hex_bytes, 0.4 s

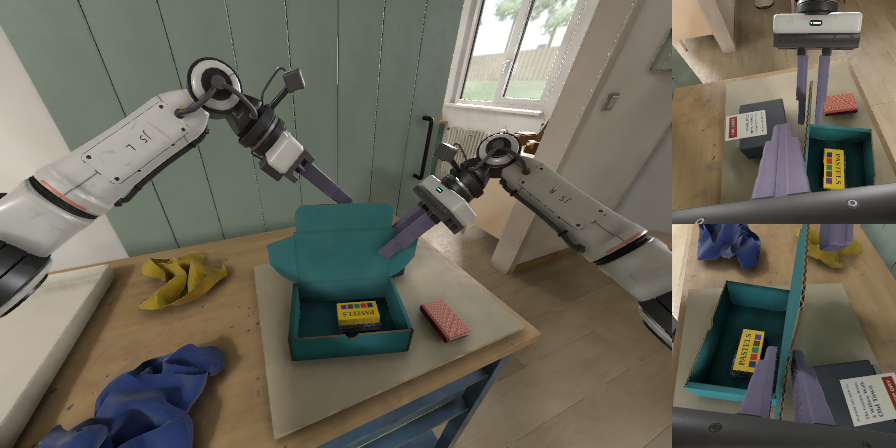R 99 292 399, -70 71 -7, -9 0 100, 18. L 14 191 417, 67 71 23, 33 0 -94, 0. Base. Camera 451, 0 51 86, 100 0 0

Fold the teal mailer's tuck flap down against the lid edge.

8057FF8077F780080AFFC800800800800800800FFF800800800
